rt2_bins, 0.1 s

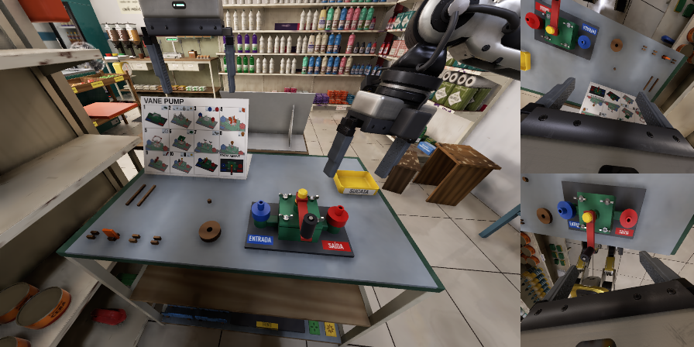R 367 -194 265, -10 19 -98, 18 -96 -21, 110. L 491 92 381, 0 0 -100, 0 100 0, 110. Base. Head -3 38. Camera 126 -4 452, 79 -4 -62, -5 -100 0

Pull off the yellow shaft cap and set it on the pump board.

0 130 128 129 120 126 117 0 128 128 128 128 128 128 0 128 128 128 128 128
